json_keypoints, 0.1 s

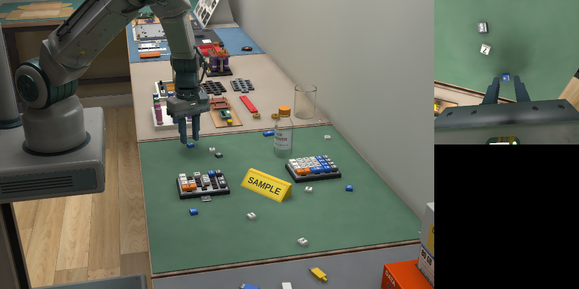R 401 70 28, -1 -1 -100, -92 -39 1, 28. Base. Camera 249 -1245 652, 15 88 -44, 98 -18 -2
{"arm": {"points": [402.1, 70.4, 147.9, 423.1, 79.0, 27.7, 379.3, 60.5, 28.2]}, "base": [0.0, 0.0, 0.000]}

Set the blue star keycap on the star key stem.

{"arm": {"points": [403.5, 69.0, 143.9, 424.5, 77.8, 23.7, 380.8, 58.9, 24.1]}}
